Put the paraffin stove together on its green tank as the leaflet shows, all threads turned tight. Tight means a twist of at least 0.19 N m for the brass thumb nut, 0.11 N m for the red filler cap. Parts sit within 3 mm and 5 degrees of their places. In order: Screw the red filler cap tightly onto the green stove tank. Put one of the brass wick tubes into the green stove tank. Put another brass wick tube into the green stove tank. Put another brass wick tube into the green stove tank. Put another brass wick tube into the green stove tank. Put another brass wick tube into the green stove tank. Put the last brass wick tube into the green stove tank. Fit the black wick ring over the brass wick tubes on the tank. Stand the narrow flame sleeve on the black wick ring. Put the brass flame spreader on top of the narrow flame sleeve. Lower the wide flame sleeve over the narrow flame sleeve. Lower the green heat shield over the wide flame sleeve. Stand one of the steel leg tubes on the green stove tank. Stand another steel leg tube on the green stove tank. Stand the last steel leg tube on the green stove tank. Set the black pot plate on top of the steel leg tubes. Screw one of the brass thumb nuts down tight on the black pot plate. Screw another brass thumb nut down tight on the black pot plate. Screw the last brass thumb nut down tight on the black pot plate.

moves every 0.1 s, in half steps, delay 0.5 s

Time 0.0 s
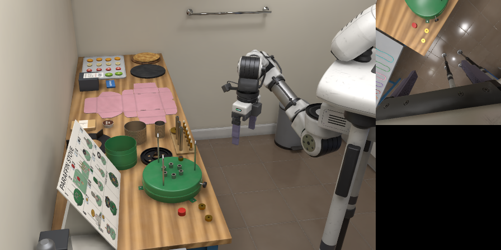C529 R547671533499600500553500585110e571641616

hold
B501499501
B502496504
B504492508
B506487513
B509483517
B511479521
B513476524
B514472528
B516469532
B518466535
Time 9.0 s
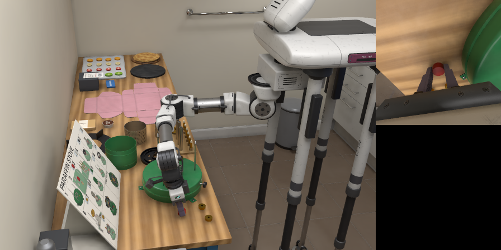C529 R498748530520598503481500598028e485688619

R496442589
R496470607500498498500
R495488615e529476613
R495498617e537474615
R495500619e545484614
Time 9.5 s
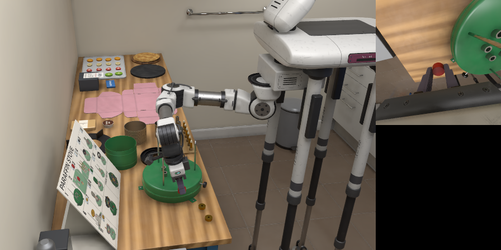C529 R498721535519598503481501598028e486673625

R497500617
R495502617e561488608
R495508615502500500500e568476601
R496516607e569486593
R499528579
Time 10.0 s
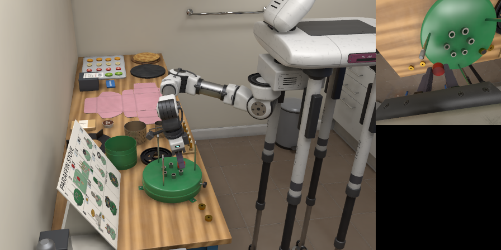C529 R497716562520598503480501598028e494669653

R497534549
R499526522
hold
hold
hold
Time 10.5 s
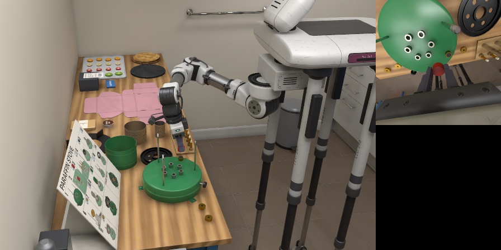C529 R496718590520598503480501598028e509668677

R498520500500498502500
R498538500500496502500
R498546500500494500500
R498538500
R500528500
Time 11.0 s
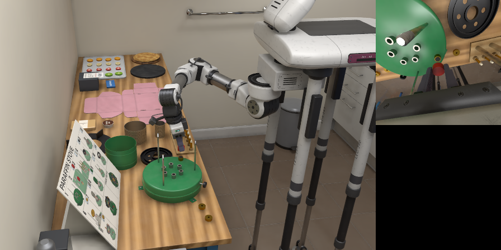C529 R495722594520598504480500598028e511670679

R500520500
hold
hold
hold
R500504500
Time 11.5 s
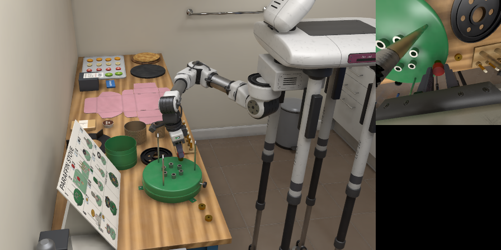C529 R495731595519598505477500597028e510675679

R500508500500508500500
R500506500500546500500
R500506500500590500500
R500506500500616500500
R500506500500622500500
R500506500500624500500
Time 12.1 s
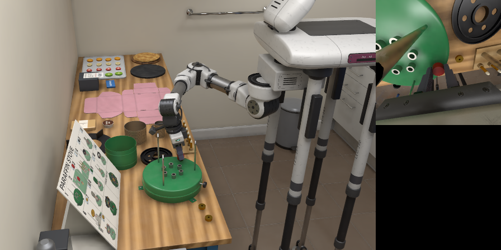C529 R495733595519598504478500598028e510675679

R500506500500624500500
R500506500500624500500
R498506500500624500500
R498506500500624500500
R498506500500624500500
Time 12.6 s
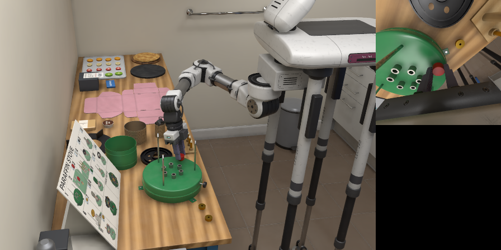C529 R495733594517598489555500584028e517674685

R498506500500624500500e508462497
R500506500500624500500
R500506500500624500500
R500506500500624498500
R498506500500624498500
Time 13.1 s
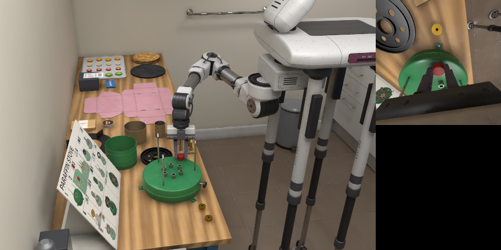C529 R495733594496598479599501483028e527666692

R500506500498624500500
R500504500498624500500
R500504500498624500500
R500504500498624498500e453516459
R500504500498616500500e456536469
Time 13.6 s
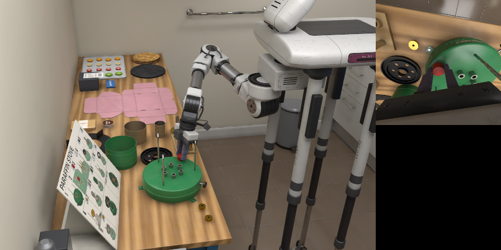C529 R495733594480598493534500406028e523656686

R500504498500576500500
R500504498500534500500
hold
hold
R500504500498500500510
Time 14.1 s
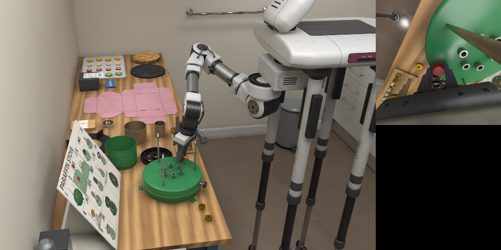C529 R495733595482598511443499418028e514653677

R500504500498500500508
hold
hold
R500500500500492500500
R500500500500452500500
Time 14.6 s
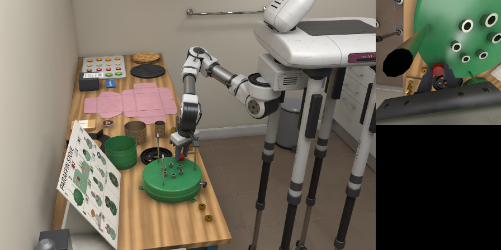C529 R495733595485598515425499434028e510656674

R500500500500410500500
R500500500500384500500
R500500500500378500500
R500500500500378500500
R500500500500378500500
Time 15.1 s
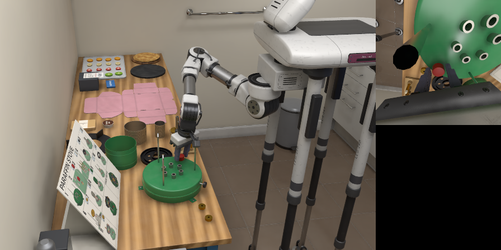C529 R495734594484598513433499425036e511657676

R500500500500376500500
R500500500500376502500
R500500500500378502500e525536523
R500500500500378500500
R500500500502376500500
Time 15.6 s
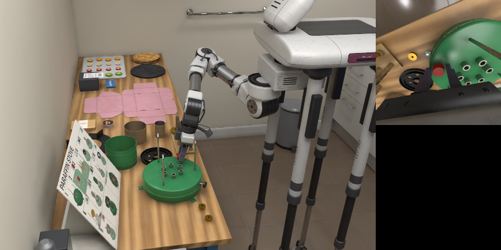C529 R495734594480598493529499404036e522661687

R500500500500376500500
R500500498500376500500e477532491
R500500500500378500500
R500500500500378500500
R500500500500378500500
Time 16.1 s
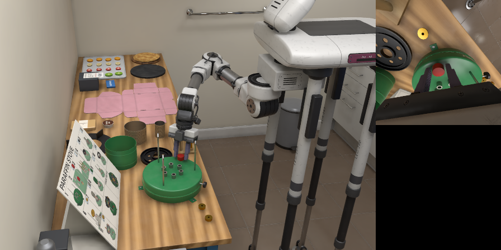C529 R495734595495598480598500478036e527669692

R500500500500376500500
R500500498500376500500
R500500500500378500500
R500500500500386500500
R500500500500424500500
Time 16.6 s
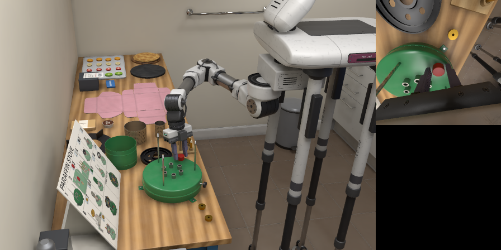C529 R495733594513598484575500566036e521675689

hold
hold
hold
R500500500500500500464
hold
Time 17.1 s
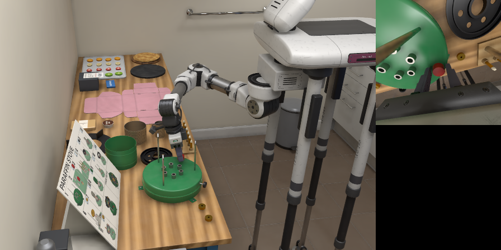C529 R495734594520598504479500598036e510677679

hold
hold
hold
hold
R502500500500526500500
R502500500500570500500
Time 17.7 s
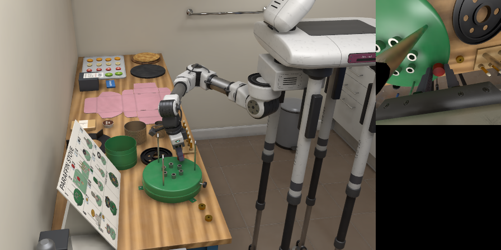C529 R495733594520598505477500597028e510677679

R502500498498606500500
R500500498500620500500
R500500498500624500500
R500500500500624500500e544492535
R500500500500622500500
R500500498500622500500
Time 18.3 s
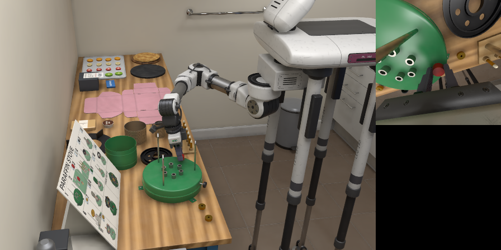C529 R495734595520598496516501599028e513677683

R500500498500622500500
R500500498500622500500
R500500498500622500500e513468505
R500500498498624500500
R500500498498624500500
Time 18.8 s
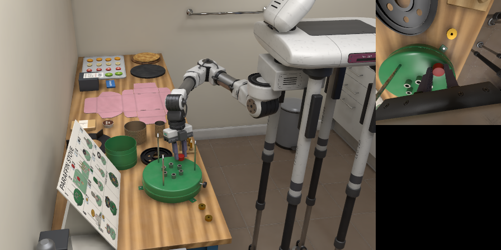C529 R495734595509598481590501544028e522675690

R500500498500622500500
R500500498500622500500
R500500498500622500500e455476461
R500500498500622500500
R500500498500622500500
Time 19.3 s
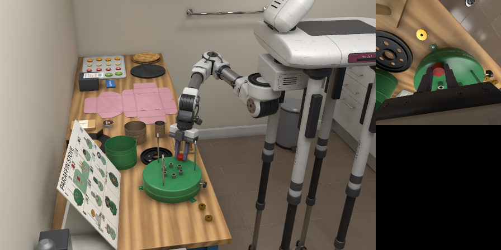C529 R495734595486598484576500435028e526665691

R500500498500624500500
R500500498498624500500
R500500498500598500500
R500500498500552500500
hold
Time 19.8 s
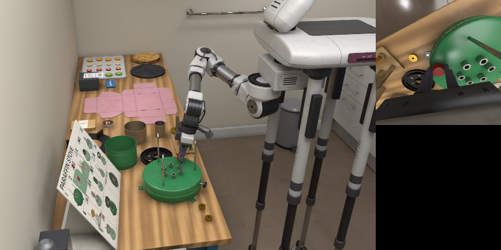C529 R495734594479598504482500402028e516658681

hold
hold
R500500500500500500510
R500500500500500500508
hold
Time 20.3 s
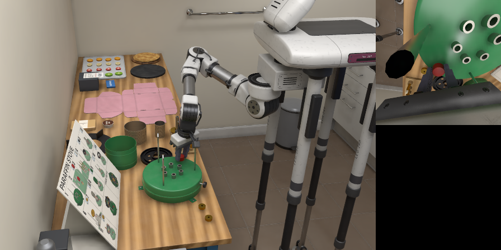C529 R495734594486598515425499434028e510656674

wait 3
R498498500500474500500
R498500500500430500500
R500500500500394500500
R502500500500380500500
R500500500500378500500
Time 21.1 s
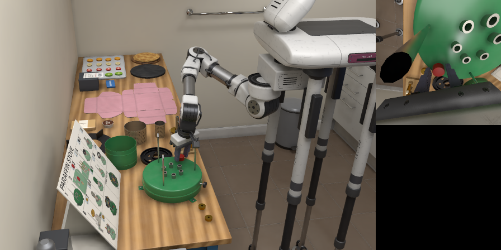C529 R495734594486598515425499434036e510656674

R500500502500378500500
R500500500500376500500
R500500500500376500500
R500500500500378500500e532536531
R500500500500378500500
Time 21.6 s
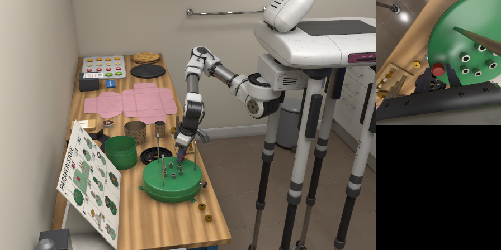C529 R495734594480598504477499403036e515658680

R500500500500376500500
R500500500500376500500
R500500500500376500500
R500500500500378500500e472534485
R500502500500378500500
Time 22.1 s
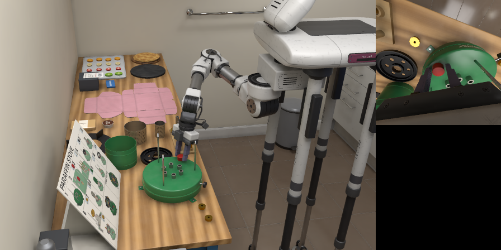C529 R495734594487598483580500440036e527667692

R500502500500378500500
R500500500500376500500
R500500500500376500500
R500500500500378500500
R500500500500378502500
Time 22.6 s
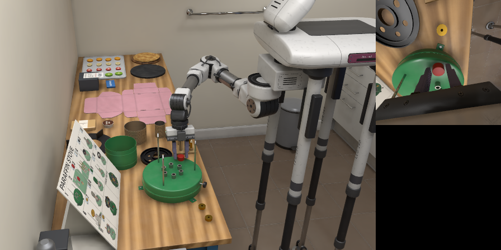C529 R495734594508598481592500540036e523674690

R500500500500402502500
R500500500500448500500
hold
hold
R500500500500500500500
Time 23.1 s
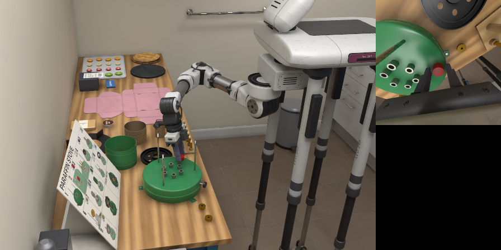C529 R495734595520598495521501598036e514677683

hold
hold
R500500500500500500464
hold
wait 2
R500500500500508500500
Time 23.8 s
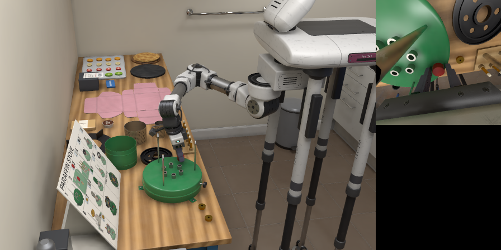C529 R495734595519598504477501597036e510677679

R500500500500546500500
R500500500500590500500
R500502500500618500500
R500502500500622500500
R500502500500622500500
R500502500500622500500
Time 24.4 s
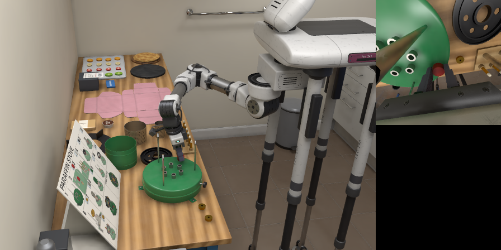C529 R495734595520598503481500598028e511677680

R500500500500622500500
R500500500500622500500
R500500500500622500500e528478517
R500500500500622500500
R500500500500622500500
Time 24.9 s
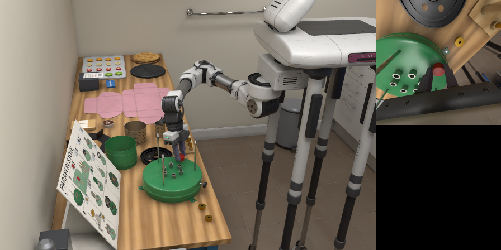C529 R495734594514598485572501570028e521675689

R500500500500622500500
R500500500500624500500
R500500500500624500500
R500500500498624500500
R500500500498622500500
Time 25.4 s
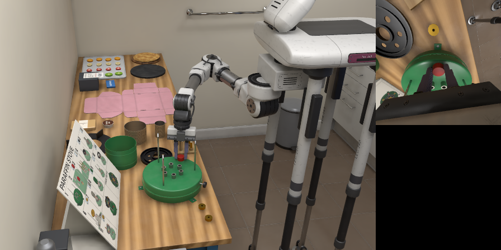C529 R495734594493598480596501472028e527668692

R500500500498622500500
R500500500498622498500
R500500500498624500500
R500500500498616500500
R500500500500576500500
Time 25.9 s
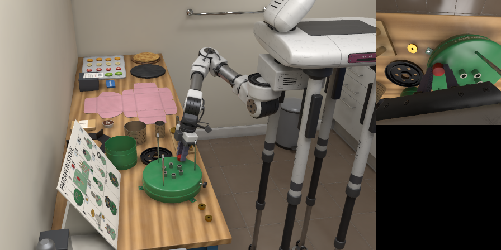C529 R495734594479598495523500403028e520659685

R500500500500534500500
hold
hold
hold
R500500500500510500500
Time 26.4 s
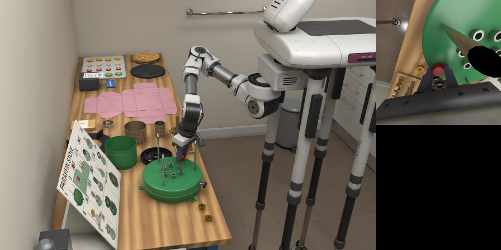C529 R495735594485598514430499428028e510656674

R500500500500518500500
R500500500500516500500
hold
hold
R500500498500502500510
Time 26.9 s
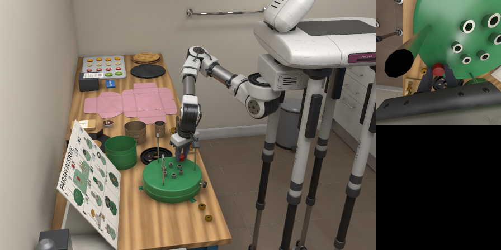C529 R495735594486598515425499434028e510656674

R500500498500502500508
hold
hold
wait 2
R500496502
R500478502e507498507
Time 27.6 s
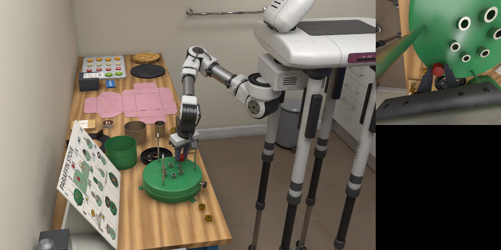C529 R495735595487598516420499440029e509655673

R500462502500494500500
R503462510498468498500
R506472519498440498500
R507486527498420496500
R507492529498410496500
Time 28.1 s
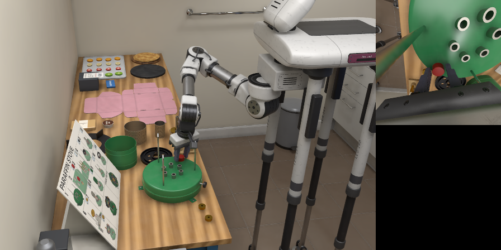C529 R495733595487598516420499440036e510655673

R508498531500406496500
R508500531500406496500
R508502531500406496500
R508502531501404494500
R510502531502404496500e552544536
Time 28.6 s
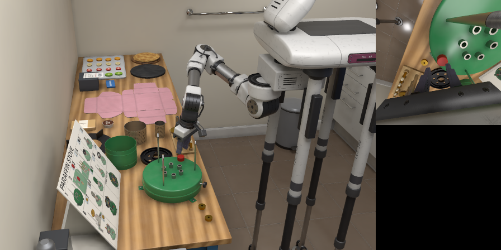C529 R496727599483598507459499409036e520657684

R507502529502406496500e546546531
R508504531504406496500
R508506531506404495500
R508504531504404498500
R510506531504404498500
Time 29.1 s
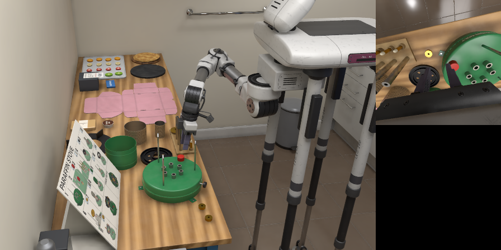C529 R498727607486599494538500408036e535666697

R508506531504404500500
R507506529506404499500
R507504529506404499500
R508504531506404501500
R508506531504404502500e515522504
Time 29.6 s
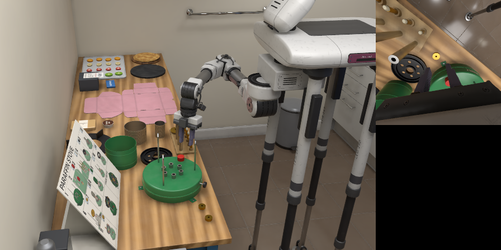C529 R500728614495599490590500457036e543673701

R508506531504404502500
R508506531504404502500
R508506531504406504500
R510508531502406504500
R510508531502406504500
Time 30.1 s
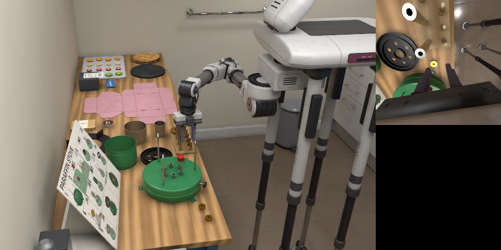C529 R502729623502600494589501545036e548679703

R507506529502410504500
R507504525500420504500
R504504518500440504500
R503502512500460502500
R501502506500480502500
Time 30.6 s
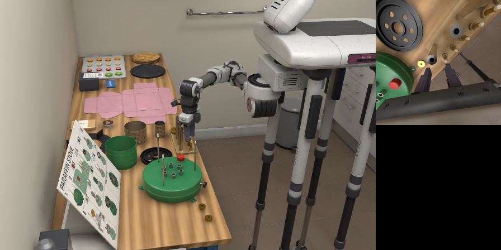C529 R504731630502600499536500593036e553683705

R500500504500492500500
hold
R500500500
hold
R500512498500500500486
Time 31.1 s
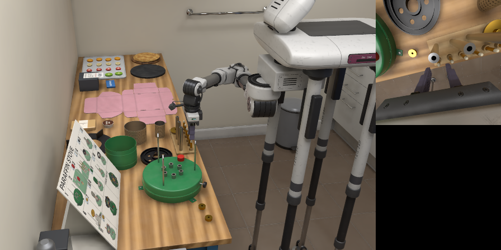C529 R505732635499600500482500598036e561686706

R500532498
R502544498500502500500
R502544500
R500532500
hold
hold
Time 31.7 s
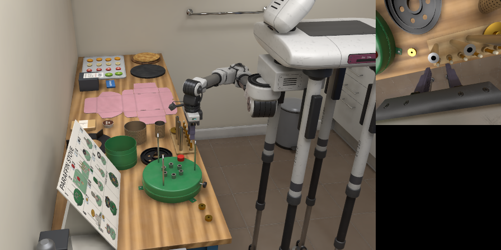C529 R505733635499600500481500598036e561686706

hold
hold
hold
R500500500500500500478
hold
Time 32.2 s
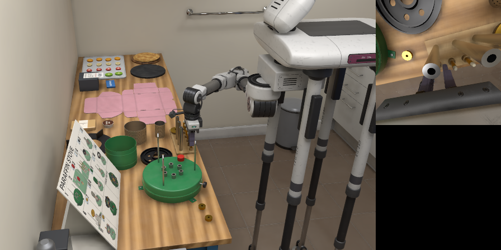C529 R505741635499600500482500598022e561690706

hold
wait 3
R500488500
R500466498
R498444482
R491432455e436464487
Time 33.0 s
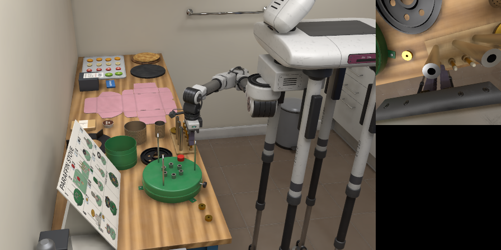C529 R505741635499600500482500598009e561690706

R485434425e401462477
R479444406
R478458396
R477464390
R477474388
R477478386
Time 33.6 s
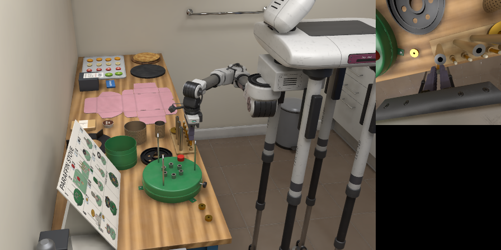C529 R504730629499600500482500598009e550683704

R477484388
R477490388
R481502404
R486514431
R492520463
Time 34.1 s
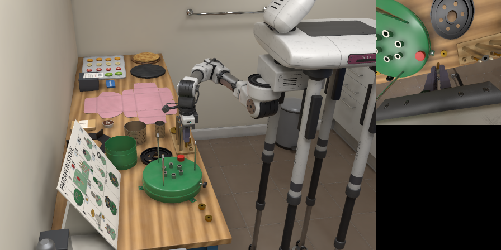C529 R500721605499600500482500598009e525674691

R496512484
hold
hold
hold
R500512500
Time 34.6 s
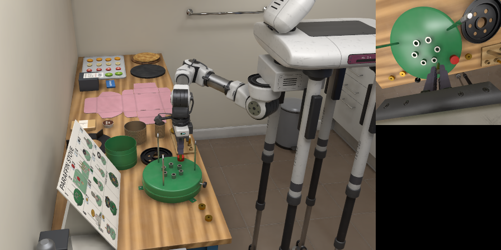C529 R495720579499600500482500598009e503670669

R500522500
R500528500
R500524500
R500522500
R500520500
hold
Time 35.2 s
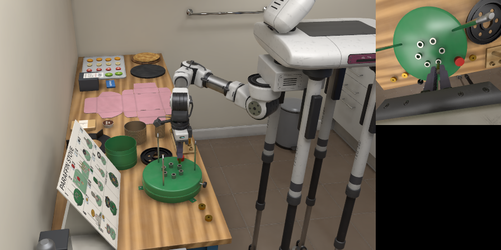C529 R494722578499600500482500598009e502671669

hold
R500502500
hold
hold
R500502500500498500513
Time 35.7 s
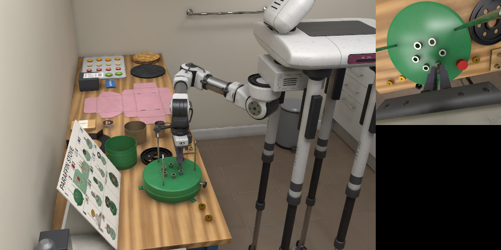C529 R494728578499600500482500598009e502673669

hold
R500502500500500500500
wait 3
R500488500
R500466500
R502450518
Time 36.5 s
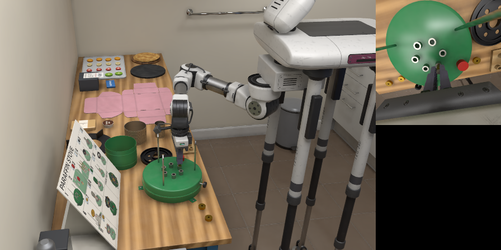C529 R494728578499600499482500598018e502673669

R508448549
R511458583
R516470605
R517482615
R518490621e613506592
